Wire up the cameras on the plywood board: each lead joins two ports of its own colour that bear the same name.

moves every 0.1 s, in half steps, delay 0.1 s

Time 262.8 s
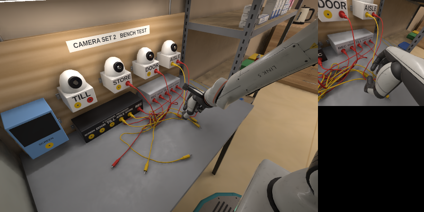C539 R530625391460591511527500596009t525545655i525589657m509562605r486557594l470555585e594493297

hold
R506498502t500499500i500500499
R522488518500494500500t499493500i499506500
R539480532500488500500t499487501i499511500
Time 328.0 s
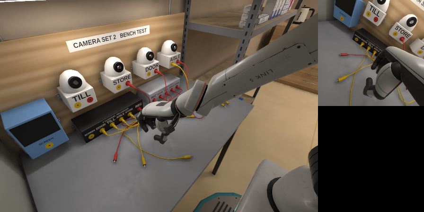C539 R492621352487599500423490563019t524538655i524595656m508562605r486557594l470555585e593492293

R536500535498464493500
R532498534499464494500
R530500533498464493500
R530500533497464495500
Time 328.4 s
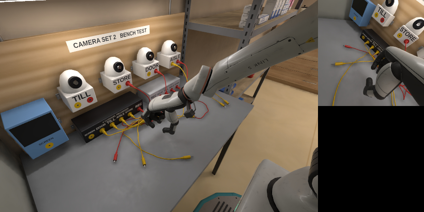C539 R499620359493600496408495538019t524538655i524595656m508562605r486557594l470555585e592493297

R530500533497464495500
R530500533495464493500
R529500531495464493500
R529500531495464493500
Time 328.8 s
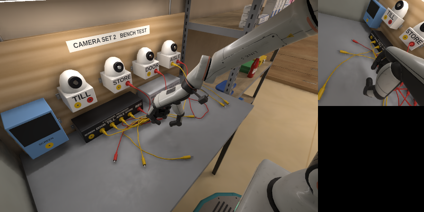C539 R505620366498600494401499514019t524538655i524595656m508562605r486557594l470555585e589495306

R527500530495464493500
R527500530495464493500
R526500532494464495500
R529498534492464494500
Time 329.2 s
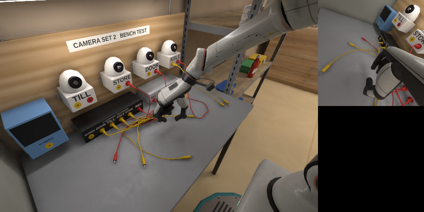C539 R513621373505599491402504483019t524538655i524595656m508562605r486557594l470555585e585498316

R529500534492466494500
R531500535491464492500
R532500537491464492500
R535500542488464493500
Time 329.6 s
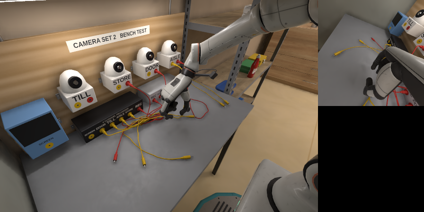C539 R520620380512599488410506456019t524538655i524595656m508562605r486557594l470555585e581504328

R539502544486466491500
R542504555486466491500
R543508564485468490500
R533530558483472489500
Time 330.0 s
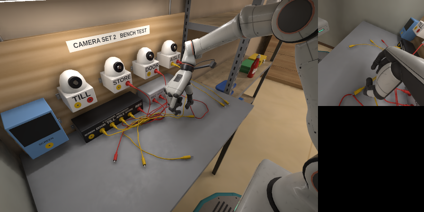C539 R528621389519597484423505436019t524538655i524595656m508562605r486557594l470555585e577514342

R519552544482476488500
R508542522488486493500
hold
hold
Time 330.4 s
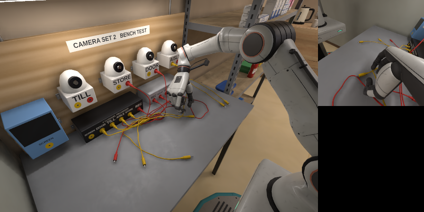C539 R535628400528593476438499422019t524538655i524595656m508562605r486557594l470555585e572532356

hold
hold
hold
R503508490
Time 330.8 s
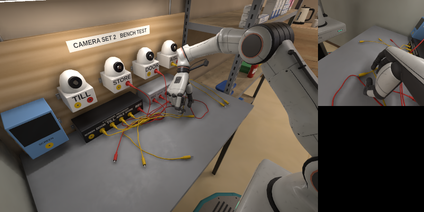C539 R535628400529593477438500422019t524538655i524595656m508562605r486557594l470555585e572532356

R508518478
R509522474
R509520476501498498500
R507520485
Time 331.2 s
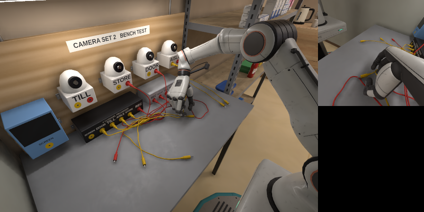C539 R536632397529593477438500422019t524538655i524595656m508562605r486557594l470555585e572530355

R502520494500500500500
R501518498
R503514500
R513508500
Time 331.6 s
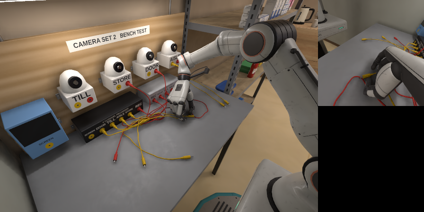C539 R537636395530593477438500421019t524538655i524595656m508562605r486557594l470555585e571531355

R521504499
R517504498
hold
hold
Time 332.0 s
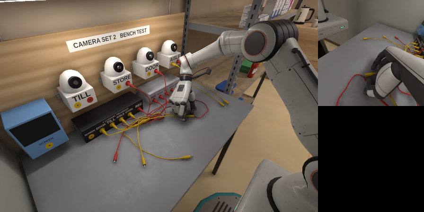C539 R540637395529593477438500421018t524539654i524595656m508562605r486557594l470555585e573530355

Ri499500501
Rt500503500i500497500r500500499l501500499
Rt501512496i502489496m500500497r500501496l501501497
Rt502521492i504480491m501500495r500500496l501500496
Rt503524490i504478489r500500496l501501496
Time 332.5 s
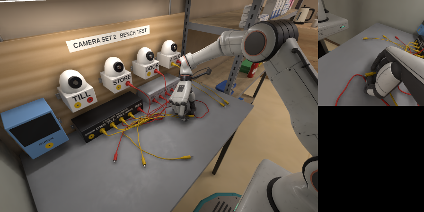C539 R540638395530593477438501421007t525546652i526587653m509562603r486558591l470556583e573530355

Rt503518493i503484493m500500495r500500496l501501496
Rt502512496i502488496m500500496r500501496l501501497
Rt501510497i501489497m500500496r500501496l500501497
Rt500508497i500491497m500500496r500501496l500501497
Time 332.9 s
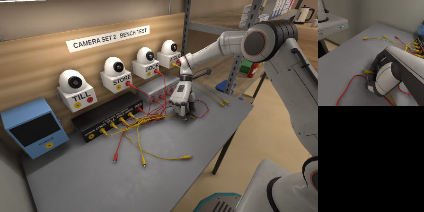C539 R540638395530593477438500421000t526554651i527582653m509562597r486558586l470557578e573531356

Ri501490497m500500496r500501496l500501497
Rt501512495i502487495m500500496r500501496l500501497
Rt501515493i502484493m500501496l500501497
Rt502519491i504481490r499502498
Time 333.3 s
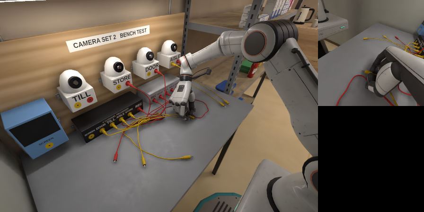C539 R540637395530593477438500421000t526554653i526581655m509562592r486559581l469559574e573530356

Rt502522489i504479488m500502498l500501499
R501494498t503524487i505477486r499502499
R503482497502502501500
R500468497507508504500t502522488i504478488r500501499
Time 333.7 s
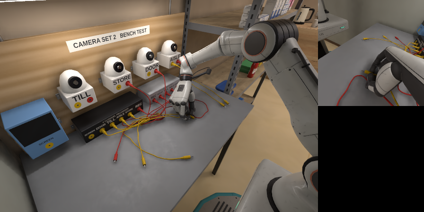C539 R540637395530593477438500421000t525554654i526580655m509564589r485561580l469560572e573530355

R498456496513516506500t502518491i504482491m500501498r500502498l500500499
R497452495518522507500t501514493i503486493m500501497r500502497l500501498
R497454495519528508500t501516492i503485492m500500499r500501499l500500499
R495458496519532508500t502518490i504482490m500500501
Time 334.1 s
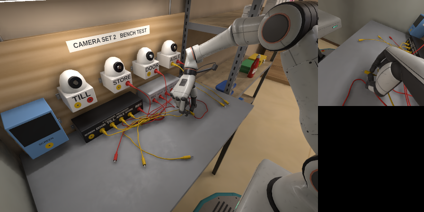C539 R538628395524596484428506430000t525554654i526580656m509565586r486562577l468561571e577520348

R495462496516534508500t502521488i504480488r500499501l501499501
R495464496514532509500t503524487i505478486m500500501
R498466496516534508500t503525485i505476484m500499501
R498468496516534508500t503526485i505475484l501500501
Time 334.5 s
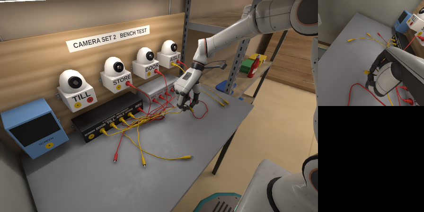C539 R537620395515598491413509452000t525555654i526580656m509565588r486561579l468560571e584508337

R497470495514534509500
R495472496511534509500i505475484
R495472496511534509500
R497472497511534509500
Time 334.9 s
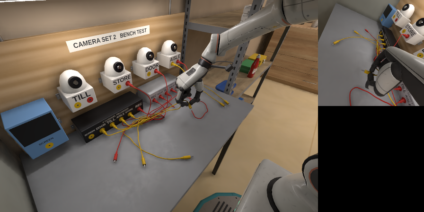C539 R535614394508600497403507477000t525555655i526580657m509564589r486561579l469560572e589500324

R498472496511536509500
R497472495511536509500
R495474496511534509500
R495476496510534510500
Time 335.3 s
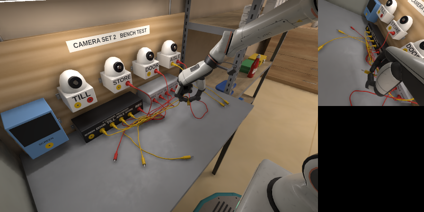C539 R534609394502600503400502505000t525555655i526580657m509564589r486561579l469560572e594495311

R495474496508536512500
R495474496508534512500
R493476496508534512500
R493476496507534511500
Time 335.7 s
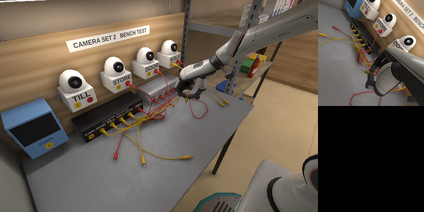C539 R532603394495599509405493531000t525555655i526580657m509564589r486561579l469560572e598493299

R493476496505536512500
R494476498506534515500
R493476496506534515500
R491476498504534514500
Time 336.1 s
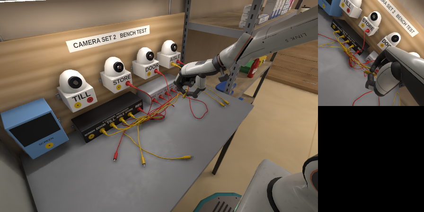C539 R530599394488598515418482554000t525555655i526580657m509564589r486561579l469560572e601492288

R491476498503534515500
R490476500503532515500
R488476498503532515500
R487478500502532517500
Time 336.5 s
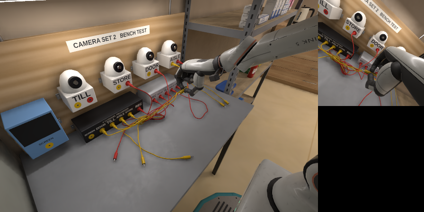C539 R527593394482596520437473573000t525555655i526580657m509564589r486561579l469560572e605492280

R484478500500532518500
R483480502499532517500
R481478505499532517500
R481482505497532516500
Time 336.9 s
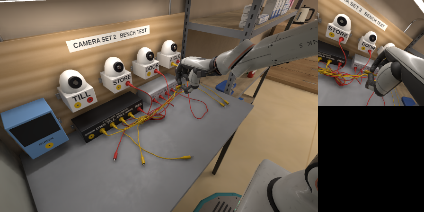C539 R523589395474593525462466586000t525555655i526580657m509564589r486561579l469560572e609493277

R478484508497534516500
R477488509496534515500
R476492511496532515500
R474498513494532513500
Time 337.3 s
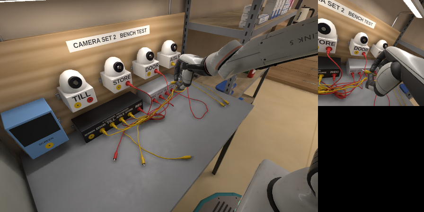C539 R519586396470591529486466593000t525555655i526580657m509564589r486561579l469560572e608493280

R473498517494534513500
R475502515495534512500
R473506517494536511500
R473508517495536509500
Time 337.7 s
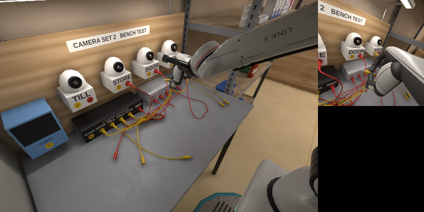C539 R512586400468589534518471594000t525555655i526580657m509564589r486561579l469560572e602492287

R474508520496536507500
R474508520496534507500
R472510521496534507500
R471510523499536507500
